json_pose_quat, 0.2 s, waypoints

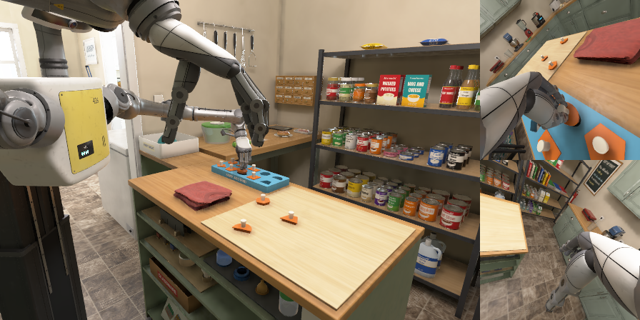R 533 -415 436, 0 0 -100, 100 0 0, 104, tips 9 -10 133, 25 112 135, 7 113 135, -11 113 131. L 566 567 75, 4 -3 -100, -31 95 -4, 7, tips 16 -36 134, 26 -62 135, 7 -57 136, -11 -47 60. Base. Camera 578 -809 515, -2 96 -28, 100 2 0
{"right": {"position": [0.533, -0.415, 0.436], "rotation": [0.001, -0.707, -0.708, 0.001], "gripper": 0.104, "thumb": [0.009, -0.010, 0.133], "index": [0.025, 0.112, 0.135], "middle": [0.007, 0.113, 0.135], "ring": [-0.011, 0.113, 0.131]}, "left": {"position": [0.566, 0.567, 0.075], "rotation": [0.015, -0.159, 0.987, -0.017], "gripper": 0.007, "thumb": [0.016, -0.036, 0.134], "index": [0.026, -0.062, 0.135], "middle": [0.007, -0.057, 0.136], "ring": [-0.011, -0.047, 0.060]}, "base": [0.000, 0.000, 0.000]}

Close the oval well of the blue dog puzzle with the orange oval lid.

{"right": {"position": [0.532, -0.415, 0.436]}, "left": {"position": [0.566, 0.567, 0.067], "rotation": [0.027, -0.161, 0.986, -0.020], "gripper": 0.000, "thumb": [0.014, -0.048, 0.131], "index": [0.024, -0.054, 0.133], "middle": [0.007, -0.053, 0.134]}}
